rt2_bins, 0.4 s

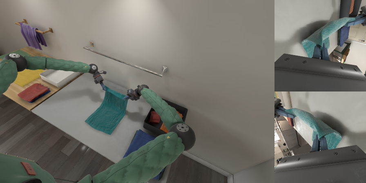R 862 -55 171, -16 69 -71, 39 -62 -68, 4. L 862 165 170, -18 -68 -71, -40 -61 68, 4. Base. Camera 202 -422 1011, 66 26 -70, 45 -89 9

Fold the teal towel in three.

0 143 128 96 128 128 128 241 143 128 96 128 128 128 241 128 128 128
